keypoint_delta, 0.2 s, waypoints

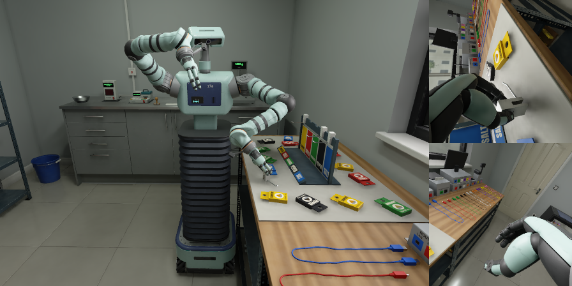R -59 107 937, 34 94 -3, -2 -2 -100, 34, tips 12 16 104, 18 63 105, 3 63 105. L 227 487 1010, 52 82 23, -40 0 92, 15, tips 13 -26 104, 17 -53 105, 3 -53 105. Base. Camera 538, 0 33 94, 100 0 0

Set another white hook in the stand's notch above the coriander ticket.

R500500500500500501500500501t500500500i500500500m500500500 L505480505501503483489503509t502482494i500513496m500506498 B500500500
